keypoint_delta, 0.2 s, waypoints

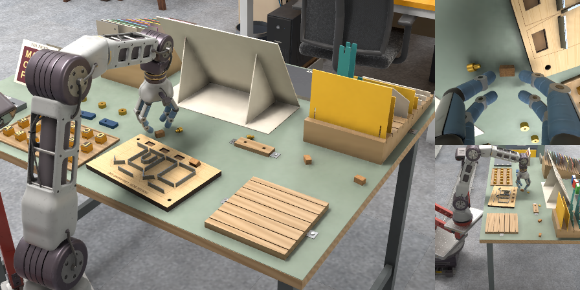R -198 881 1556, -7 99 11, -88 -1 -47, 35, tips 18 -25 147, 18 26 147, -18 25 147, -18 -25 147. Base. Camera 1758, -1 53 85, 100 3 0

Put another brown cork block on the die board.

R500510500496500498504500502t500502500i500498500m500498500r500502500 B500500500
